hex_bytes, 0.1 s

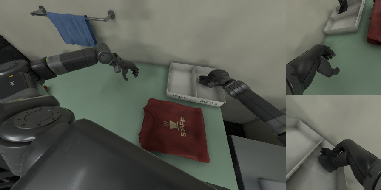R 450 489 457, 6 87 48, 11 -48 87, 4, tips 16 41 123, 19 61 126, 4 59 126, -12 54 122, -28 55 110. L -83 446 437, 0 100 0, -85 0 -52, 46, tips 15 -16 124, 21 -77 125, 4 -77 125, -13 -78 121, -28 -80 109. Base. Head 26 54. Camera 578, -1 83 55, 100 2 0

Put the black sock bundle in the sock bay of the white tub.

8007F2803800800800FFF800800800800800800800800800800800800800800800800800800800800800857800800800800800800800800800800800800800800800800800800800800
